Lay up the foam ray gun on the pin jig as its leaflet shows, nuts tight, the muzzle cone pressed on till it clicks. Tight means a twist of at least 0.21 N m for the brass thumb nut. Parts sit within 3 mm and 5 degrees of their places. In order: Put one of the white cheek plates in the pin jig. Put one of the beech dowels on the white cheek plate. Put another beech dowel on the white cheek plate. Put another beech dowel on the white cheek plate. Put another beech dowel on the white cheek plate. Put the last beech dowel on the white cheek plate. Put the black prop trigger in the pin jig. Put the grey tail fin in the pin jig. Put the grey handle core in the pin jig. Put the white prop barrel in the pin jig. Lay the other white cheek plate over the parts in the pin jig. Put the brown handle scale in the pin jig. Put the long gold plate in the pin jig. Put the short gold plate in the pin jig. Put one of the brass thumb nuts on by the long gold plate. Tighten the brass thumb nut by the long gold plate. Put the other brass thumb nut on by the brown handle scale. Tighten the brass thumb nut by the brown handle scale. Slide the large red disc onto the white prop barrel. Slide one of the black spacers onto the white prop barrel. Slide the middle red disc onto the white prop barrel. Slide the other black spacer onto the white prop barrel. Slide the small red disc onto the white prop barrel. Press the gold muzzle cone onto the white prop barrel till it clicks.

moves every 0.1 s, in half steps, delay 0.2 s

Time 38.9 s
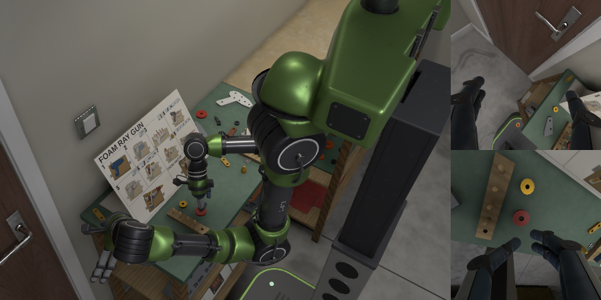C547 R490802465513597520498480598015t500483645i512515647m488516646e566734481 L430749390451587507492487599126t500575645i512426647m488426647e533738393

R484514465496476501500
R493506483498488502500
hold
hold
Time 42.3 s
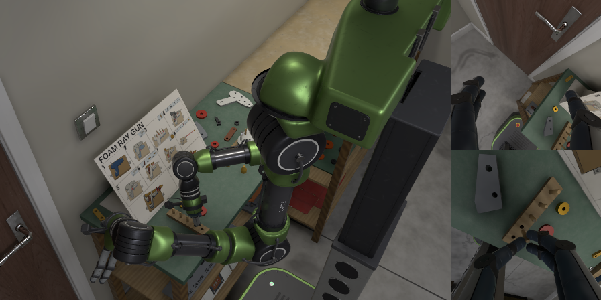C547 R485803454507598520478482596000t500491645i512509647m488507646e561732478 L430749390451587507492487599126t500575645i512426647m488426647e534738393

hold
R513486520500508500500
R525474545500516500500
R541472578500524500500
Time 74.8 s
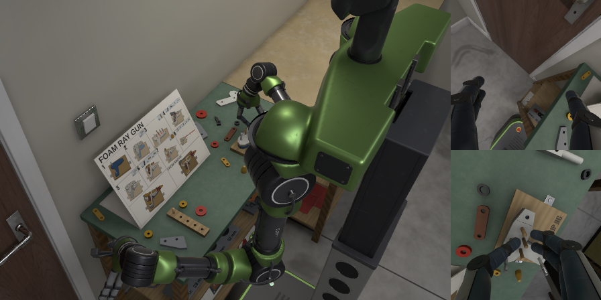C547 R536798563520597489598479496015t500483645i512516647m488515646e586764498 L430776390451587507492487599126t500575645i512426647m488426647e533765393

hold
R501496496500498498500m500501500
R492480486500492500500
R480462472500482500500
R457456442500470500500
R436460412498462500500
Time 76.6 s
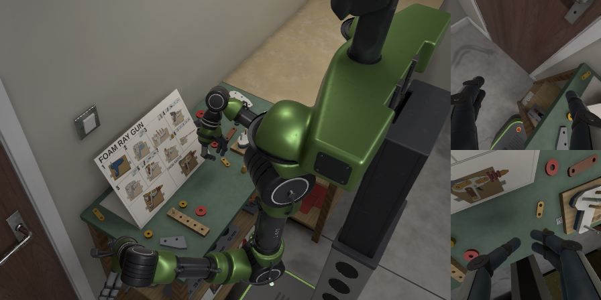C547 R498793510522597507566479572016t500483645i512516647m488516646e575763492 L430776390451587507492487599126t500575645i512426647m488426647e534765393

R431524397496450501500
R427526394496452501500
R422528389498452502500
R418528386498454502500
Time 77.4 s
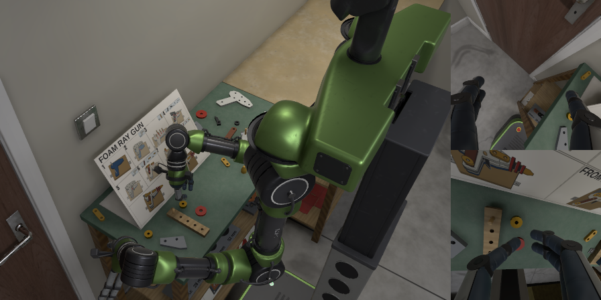C547 R472802474516597516518481596016t500483645i512516647m488516646e552755484 L430776390451587507492487599126t500575645i512426647m488426647e534765393

R476514465498480502500
R491506482
hold
hold
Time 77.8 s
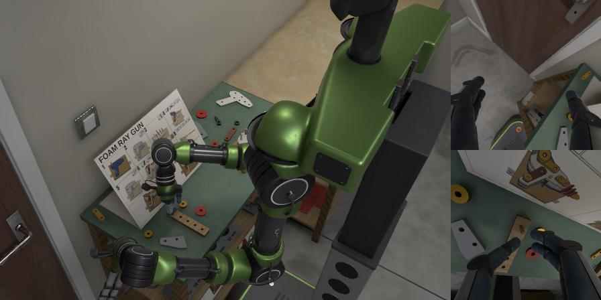C547 R466805466513598518505482598016t500483645i512516647m488516646e546752481 L430776390451587507492487599126t500575645i512426647m488426647e534765393

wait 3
R502500502
R503500505
hold
R504498503
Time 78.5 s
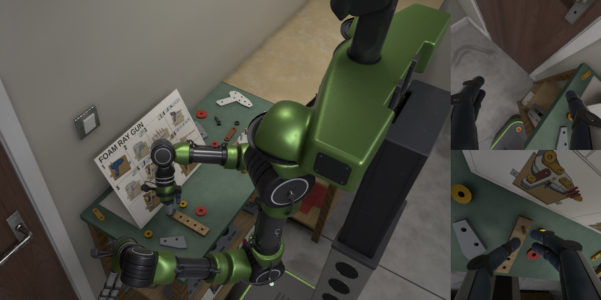C547 R466805466513598517504482598016t500483645i512516647m488516646e546752481 L430776390451587507492487599126t500575645i512426647m488426647e534765393

hold
hold
R502512500
R502524500
R502530500
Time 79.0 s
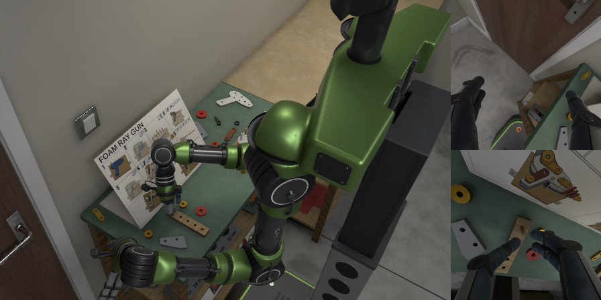C547 R466805466513598517504482598016t500483645i512516647m488516646e546752481 L430776390451587507492487599126t500575645i512426647m488426647e534765393

R504524501
R504514501
hold
hold
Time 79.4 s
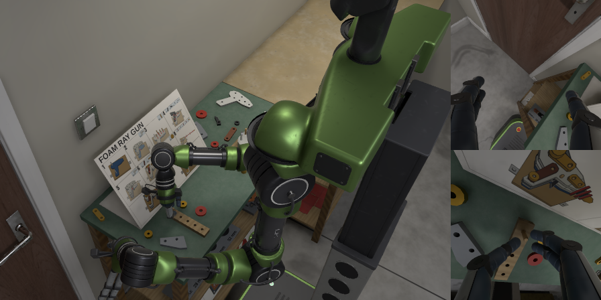C547 R466810466513598517505482598016t500483645i512516647m488516646e546752481 L430776390451587507492487599126t500575645i512426647m488426647e534765393

hold
Rt500504500i500496500m500496500
Rt500505500i500495500
Rt500505500i500495500m500495500
Rt500505500i500495500m500495500
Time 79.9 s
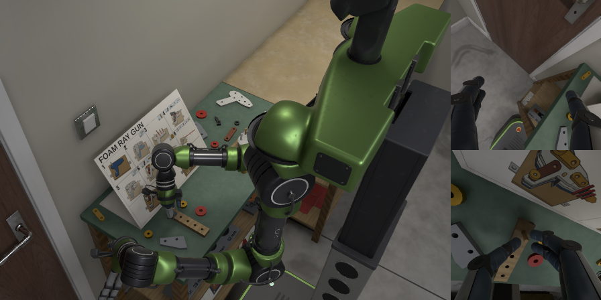C547 R466810466513598517504482598010t500486646i512513647m488514646e546752481 L430776390451587507492487599126t500575645i512426647m488426647e534765393

Rt500505500i500495500m500495500
Rt500505500i500495500m500495500
Rt500500499i500500499m500495500
Rt500502499i500497499m500499500
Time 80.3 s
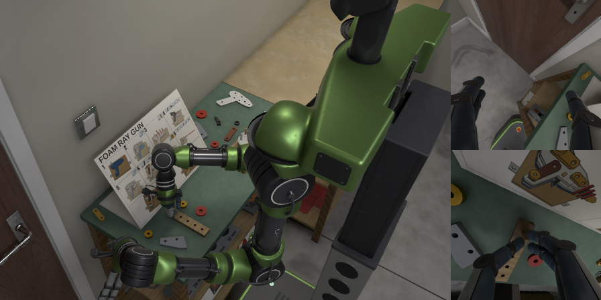C547 R466810466513598517505482598001t500491646i512509647m488508647e546752481 L430776390451587507492487599126t500575645i512426647m488426647e534765393

Rt500504498i500496498m500500499
R502492500
R502484500
R502478500i500495498
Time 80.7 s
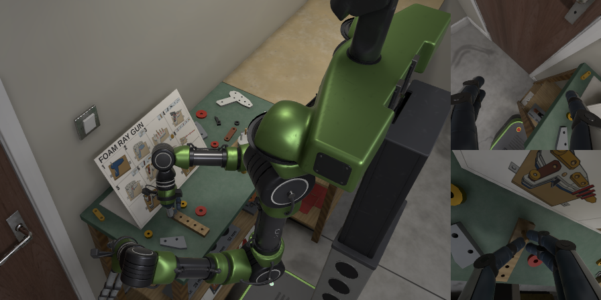C547 R466810466513598517504482598000t500491645i512510647m488506646e546752481 L430776390451587507492487599126t500575645i512426647m488426647e534765393

R502474500
R502466500
R502458500
R502466500
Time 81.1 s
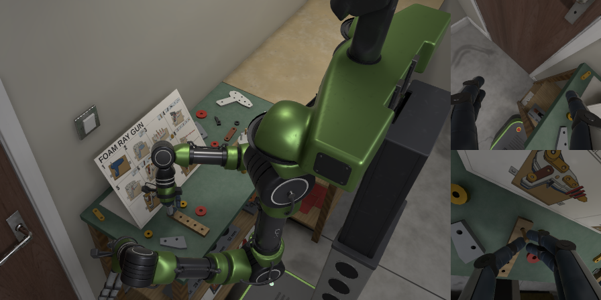C547 R466806466513598517504482598000t500491645i512509647m488507646e546752481 L430776390451587507492487599126t500575645i512426647m488426647e534765393

hold
hold
hold
hold
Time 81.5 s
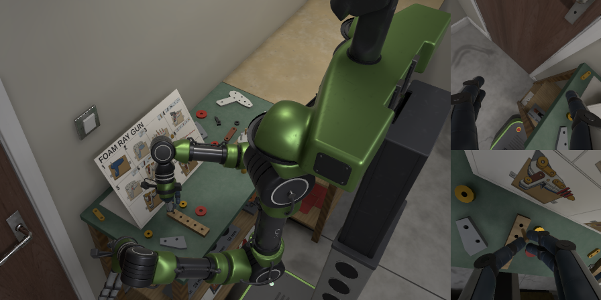C547 R466802466513598517504482598000t500491645i512509647m488507646e546752481 L430776390451587507492487599126t500575645i512426647m488426647e534765393

R516486515500512500500
R531474534500524500500
R554472562500536500500
R568478587500542500500
R576488609500546500500
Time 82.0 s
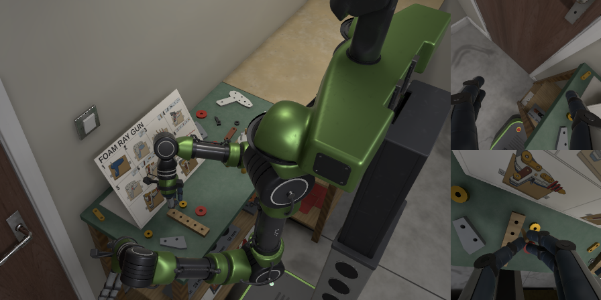C547 R470799471515598516516482597000t500491645i512509647m488507646e550754483 L430776390451587507492487599126t500575645i512426647m488426647e534765393

R576492621500548500500
R573496628500548500500
R568498634500548498500
R562498635500548498500
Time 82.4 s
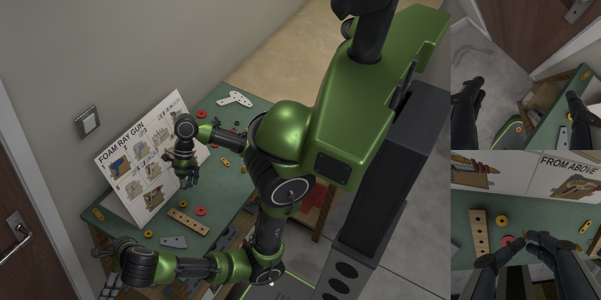C547 R483797490518598510542483589000t500491645i512509647m488507646e563760490 L430776390451587507492487599126t500575645i512426647m488426647e534765393

R558498634502548498500
R554498633502548500500
R554498631502548500500
R551498629502548500500
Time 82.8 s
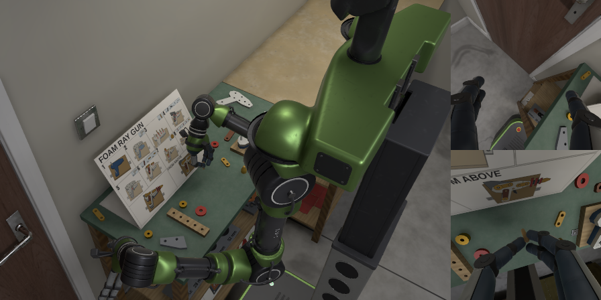C547 R493797513521598505565483574000t500491645i512509647m488507646e571762494 L430776390451587507492487599126t500575645i512426647m488426647e533765393

R551498625502548498500
R552496619502548498500
R553496615502548498500
R556494607502548500500
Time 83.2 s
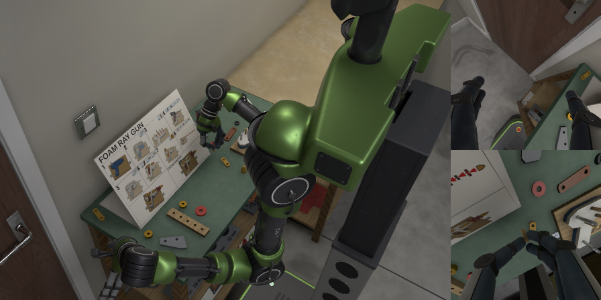C547 R501797535521598499584483552000t500491645i512509647m488507646e574762499 L430776390451587507492487599126t500575645i512426647m488426647e533765393

R561494602502548500500
R567494593500548500500
R573494584500548498500
R580494575502548498500
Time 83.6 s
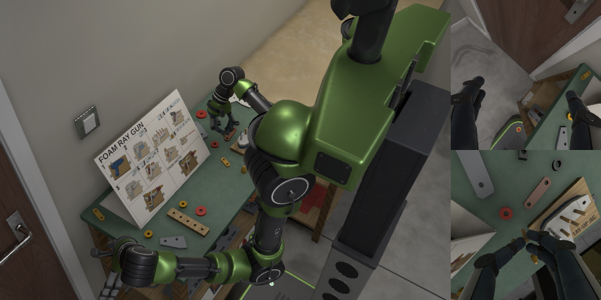C547 R511796553520598492595483526000t500491645i512509647m488507646e576762503 L430776390451587507492487599126t500575645i512426647m488426647e534765393

R586496566502548498500
R594496553502548500500
R596500541500548500500
R591506528500546500500
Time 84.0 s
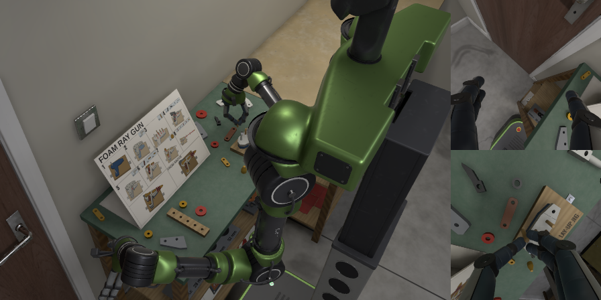C547 R525795565517598487598482497000t500491645i512509647m488507646e581762504 L430776390451587507492487599126t500575645i512426647m488426647e534765393

R576510517500542498500
R549510509502530498500
hold
hold
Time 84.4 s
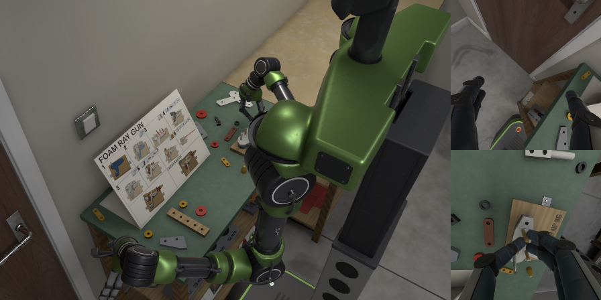C547 R538797569514598483595482473000t500491645i512509647m488507646e586764500 L430776390451587507492487599126t500575645i512426647m488426647e533765393

hold
hold
R502498498
R502500498
R502510498499500496500
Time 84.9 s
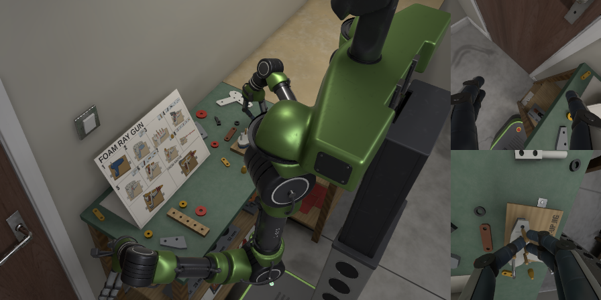C547 R539797569514598484594482471000t500491645i512509647m488507646e587764500 L430776391451587507492487599126t500575645i512426647m488426647e533765393

R502520500497500493500
R500522500
R500520500
R502518500
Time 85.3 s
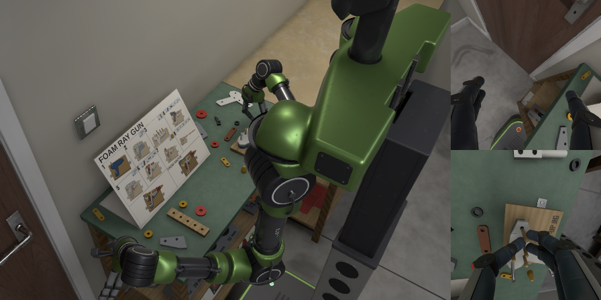C547 R539800569516597482593479471000t500491645i512509647m488507646e586764500 L430776390451587507492487599126t500575645i512426647m488426647e533765393

R502518498
R502514498
hold
hold
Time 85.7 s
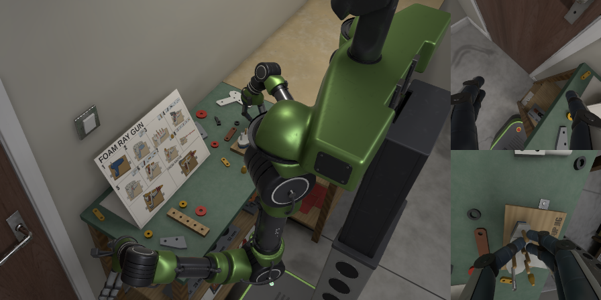C547 R539803569517597482593479471000t500491645i512509647m488507646e587764500 L430776390451587507492487599126t500575645i512426647m488426647e533765393

hold
Rt500501500i500497499
Rt500499500i500499500
Rt500498500i500502500m500502500
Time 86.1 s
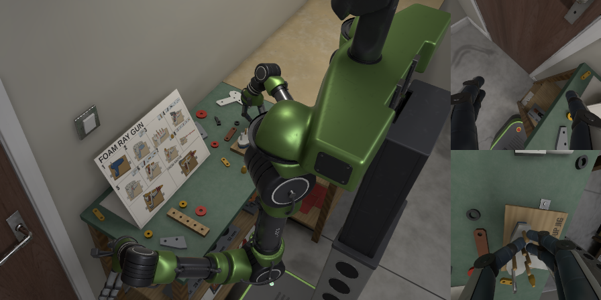C547 R539803569516597482593479471000t500491645i512509647m488507646e587764500 L430776390451587507492487599126t500575645i512426647m488426647e533765393

Rt500497500i500503500m500503500
Rt500496500i500504500m500505500
Rt500494500i500505500m500506501
Rm500505501
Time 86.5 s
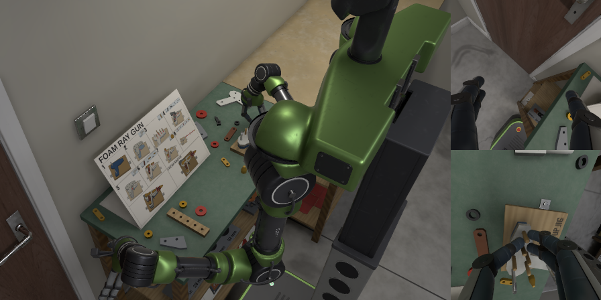C547 R539803569516597482593479471005t500488645i512512647m488509646e587764500 L430776390451587507492487599126t500575645i512426647m488426647e533765393

Rm500504501
hold
hold
R502494498m500501500
R502486498
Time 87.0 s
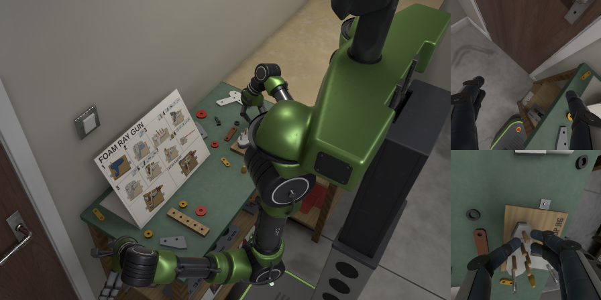C547 R539803569516597482593479471014t500484645i512516647m488515647e587764500 L430776390451587507492487599126t500575645i512426647m488426647e533765393

R502478498
R502472500
R502474500
R502482500
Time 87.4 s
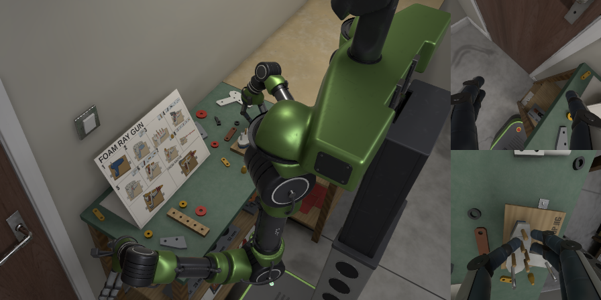C547 R539800569516597482593479471015t500484645i512516647m488515647e587764500 L430776390451587507492487599126t500575645i512426647m488426647e533765393

hold
hold
hold
hold
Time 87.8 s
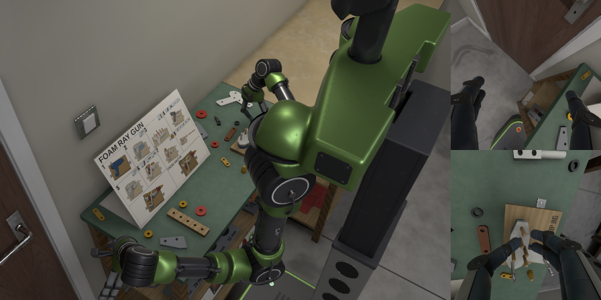C547 R539798569516597482593479471015t500484645i512516647m488515647e586764501 L430776390451587507492487599126t500575645i512426647m488426647e533765393

hold
R501498496
hold
hold
R500500498
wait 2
R498486500509486497500t500496500i500504499m500504500
R494474501519468493500
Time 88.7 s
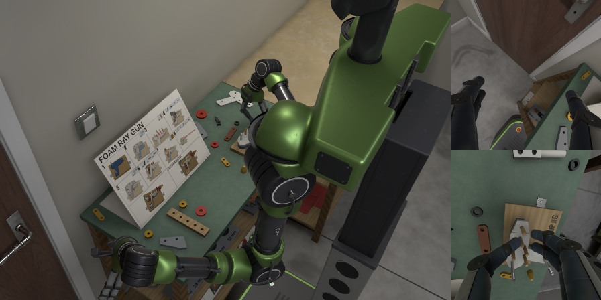C547 R539798569516597482593479471015t500484645i512516647m488515647e586764501 L430776390451587507492487599126t500575645i512426647m488426647e533765393

R483476503531442487500i500503500
R472488507540420481500m500502500
R466502510541406477500
R461510514541400473500
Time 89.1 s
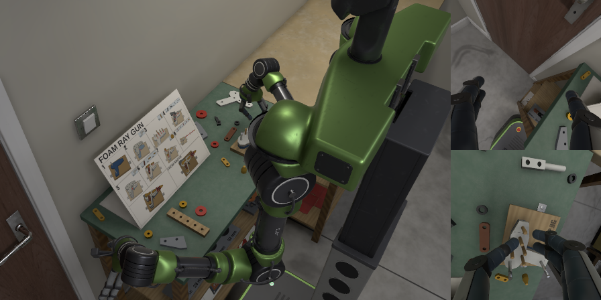C547 R537795570523597499597477489022t500480645i512519646m488519647e585764499 L430776391451587507492487599126t500575645i512426647m488426647e533765393

R461514514538398470500
R461516515536396468500
R463516516532396467500
R465518516531394465500
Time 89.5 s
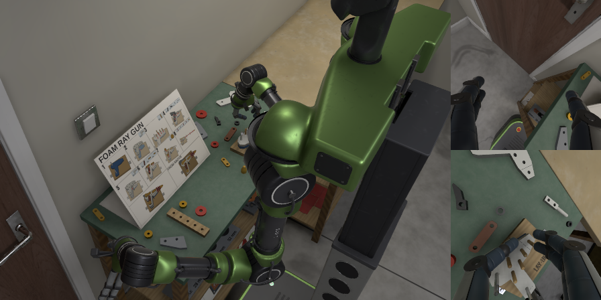C547 R531797573528588537583458537023t500480645i512520647m488520647e585764496 L430776390451587507492487599126t500575645i512426647m488426647e533765393

R467518515527394464500
R469518515523394461500
R469516517521396461500
R469514517517394458500
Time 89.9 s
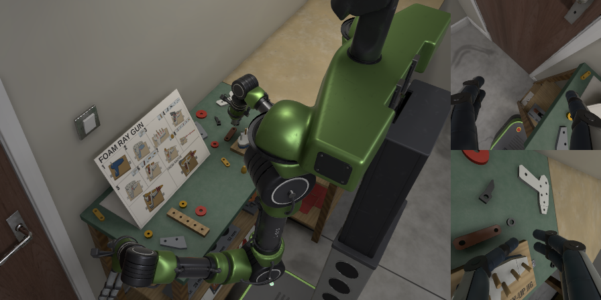C547 R524800577512574566538435566023t500480645i512520647m488520647e586764494 L430776390451587507492487599126t500575645i512426647m488426647e533765393

R468514519513394458500
R468514519510394455500
R468514521506396454500
R466512522502398452500
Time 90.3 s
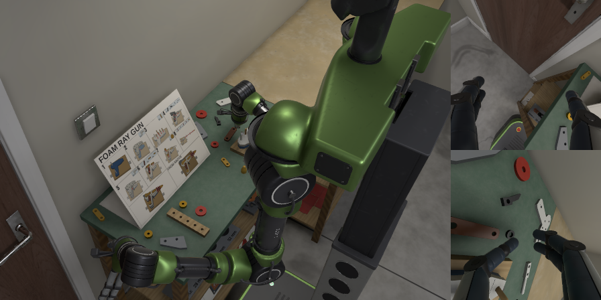C547 R518802580485567572478426564023t500480645i512520647m488520647e585764494 L430776390451587507492487599126t500575645i512426647m488426647e533765393

R461512526497398449500
R459514527493400446500
R456514529486402443500
R456516529478404441500
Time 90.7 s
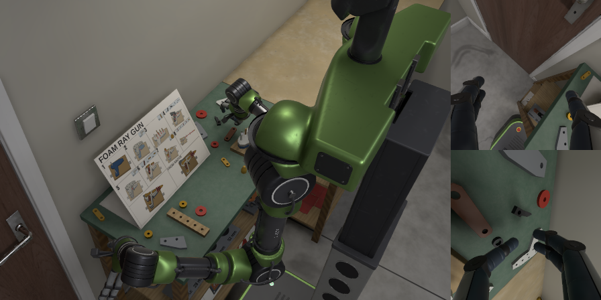C547 R511805584465574557427440533023t500480645i512520647m488520647e579763500 L430776390451587507492487599126t500575645i512426647m488426647e533765393

R456516529468410438500
R459518525460418436500
R468516521456432439500
R480512513456448448500
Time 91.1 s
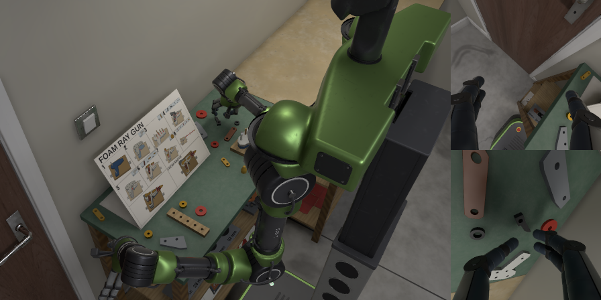C547 R503809589471592526404473490023t500480645i512520647m488520647e563755515 L430776390451587507492487599126t500575645i512426647m488426647e534765393

R491506507470468464500
R498500500
hold
hold
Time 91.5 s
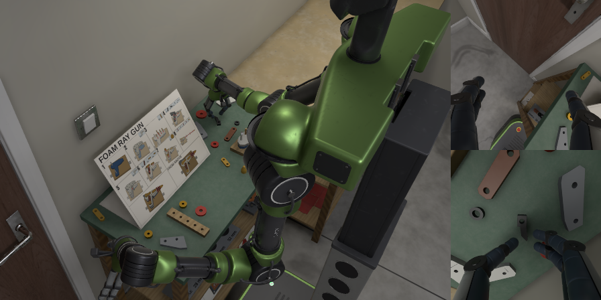C547 R500811591495600499406495466023t500480645i512520647m488520647e549742527 L430776391451587507492487599126t500575645i512426647m488426647e534765393

hold
hold
R502516498
R502530498500502500500
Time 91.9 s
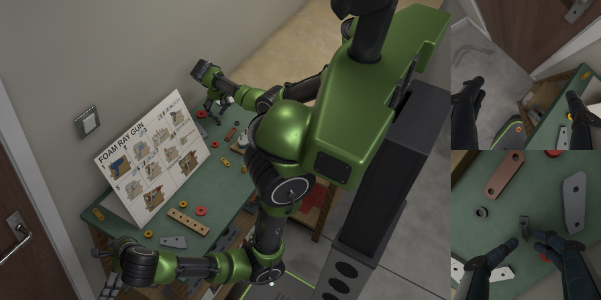C547 R500811590496600498406496465023t500480645i512520647m488520647e549742527 L430776390451587507492487599126t500575645i512426647m488426647e534765393

R504536499
R504528499
R504518499
hold
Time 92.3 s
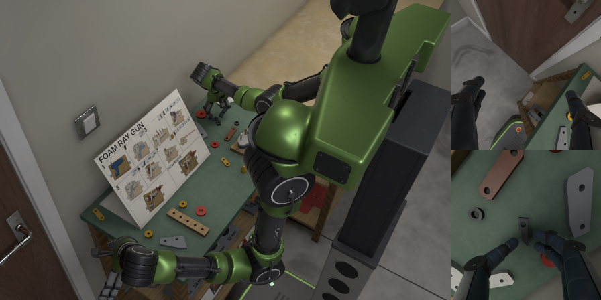C547 R500816590496600498406496466023t500480645i512520647m488520647e548741528 L430776390451587507492487599126t500575645i512426647m488426647e534765393

hold
hold
Rt500499501
hold
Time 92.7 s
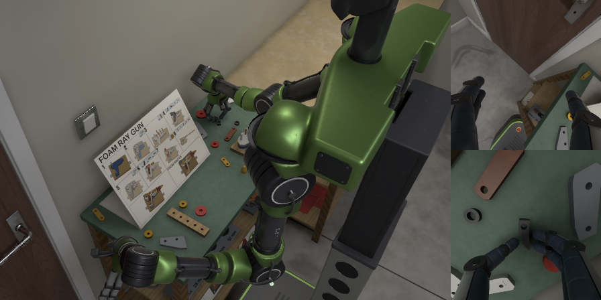C547 R500817590496600498406496466022t500480645i512520647m488520647e548741528 L430776390451587507492487599126t500575645i512426647m488426647e534765393

Rt500504501i500495500m500495500
hold
Rt500505500i500495500m500495500
Rt500506500i500494500m500495500
Rt500506500i500495500m500495500
Rt500506500i500494500m500495500
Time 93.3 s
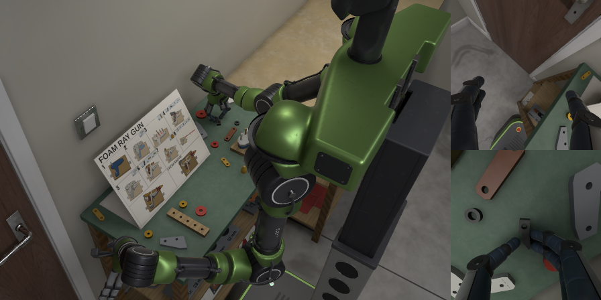C547 R501817590496600498406496466014t500483646i512515647m488515647e548741528 L430776390451587507492487599126t500575645i512426647m488426647e534765393

Rt500501500i500499500m500497500
Rt500506497i500496498m500496498
Rt500511495i500492496m500493496
Rt500515493i500490495m500490495
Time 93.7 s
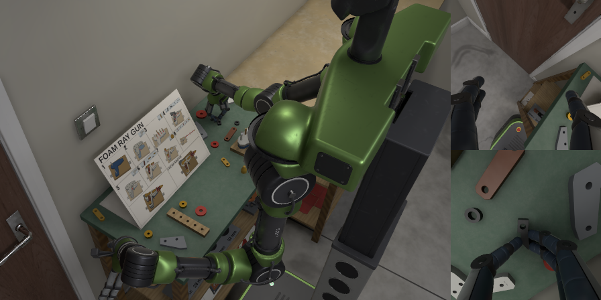C547 R500817590496600499406496466008t500486646i512511647m488511647e548741528 L430776390451587507492487599126t500575645i512426647m488426647e534765393

R500498498t500513494
R500490498
R500478498t500512495i500490496
R502468498
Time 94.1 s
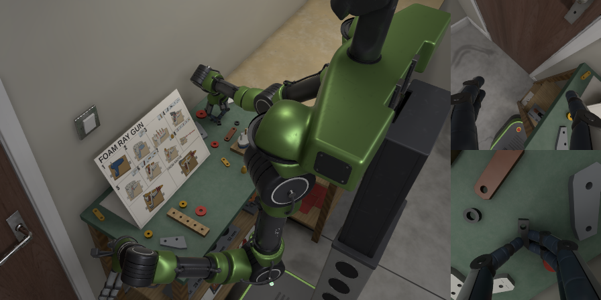C547 R500817590496600498406496466006t500488645i512511646m488511646e548741528 L430776390451587507492487599126t500575645i512426647m488426647e534765393

R502468498
hold
R502490498
R502496498
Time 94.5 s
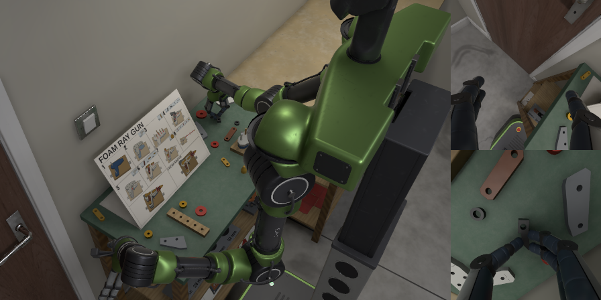C547 R500812590496600498406496466006t500488645i512511646m488511646e549742527 L430776390451587507492487599126t500575645i512426647m488426647e534765393

hold
hold
R502482498
R502466498
R502458500
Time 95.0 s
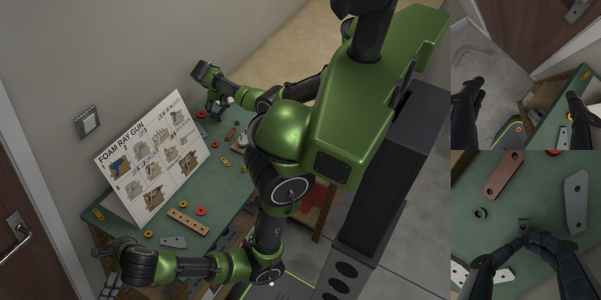C547 R500811590496600498406496466006t500488645i512511646m488511646e549742527 L430776390451587507492487599126t500575645i512426647m488426647e534765393

R502460498
R502472498
hold
hold
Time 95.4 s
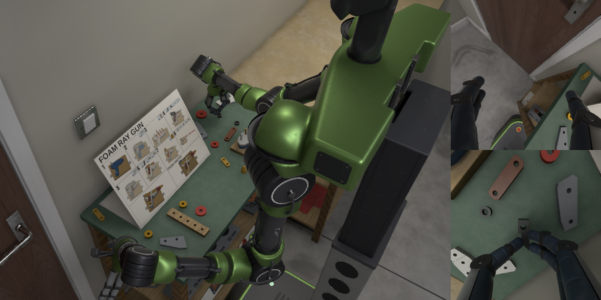C547 R500805590496600498406496466006t500488645i512511646m488511646e550743527 L430776390451587507492487599126t500575645i512426647m488426647e534765393

hold
hold
B500493500
B500482501
B500469501
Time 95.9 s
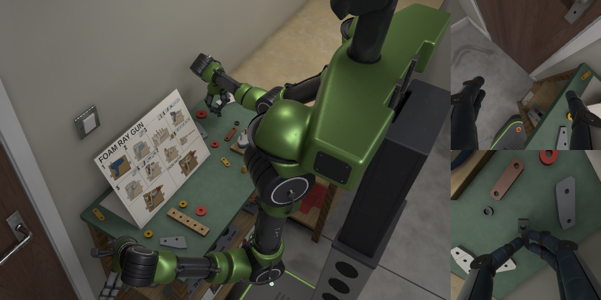C547 R501804591496600498406496466006t500488645i512511646m488511646e550743527 L430777391451587508492487599126t500575645i512426647m488426647e534765394

B499458501
B499448502
B500442502
R502498500 B500439502
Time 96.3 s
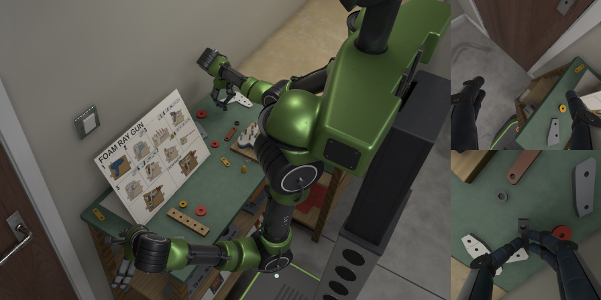C547 R510804605496600498406496465006t500488645i512511646m488511646e560743542 L440776405451587507492487599126t500575645i512426647m488426647e544765408

B499439502
B499442502
B500447502
B500455502
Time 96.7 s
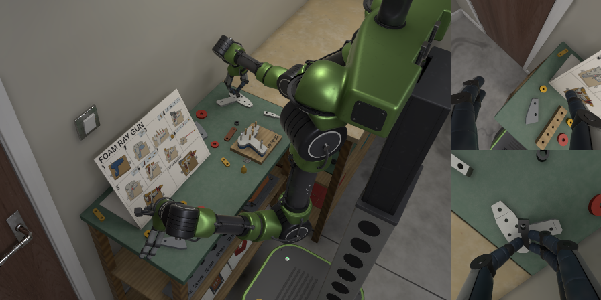C547 R524805627496600498407496465006t500488645i512511646m488511646e573743564 L455776427451587507491487599126t500575645i512426647m488426647e559765430

B500466501
B500478501
B500490500
hold
